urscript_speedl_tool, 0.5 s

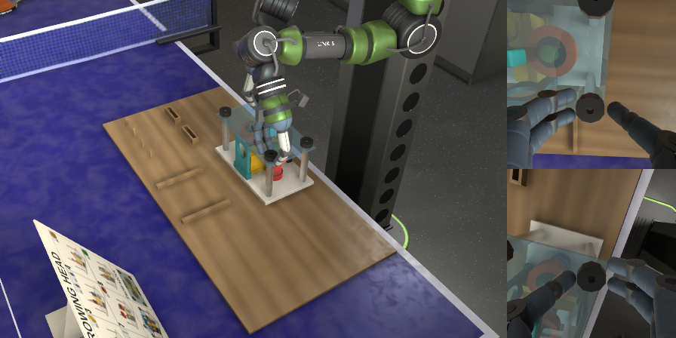R 31 755 1127, 1 100 2, 59 -2 81, 32, tips 0 -25 145, 12 25 147, -12 24 146. L 56 754 907, -1 100 0, 50 1 -87, 32, tips 0 25 145, 12 -24 146, -12 -24 146. Base. Camera 901, 1 66 75, 100 -2 0

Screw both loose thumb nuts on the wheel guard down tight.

speedl(in_tool([0.002, 0.002, 0.000, -0.01, 0.00, 1.01]), a=5) # right
rq_move(237) # right
set_thumb([0.000, 0.010, -0.003]) # right
set_index([0.000, -0.005, -0.002]) # right
set_middle([0.000, -0.004, -0.003]) # right
speedl(in_tool([-0.001, -0.001, -0.001, 0.00, 0.00, 1.01]), a=5) # left
rq_move(242) # left
set_thumb([0.000, -0.033, -0.012]) # left
set_index([0.000, 0.024, -0.008]) # left
set_middle([0.000, 0.025, -0.008]) # left
set_base([0.000, 0.000, 0.000])
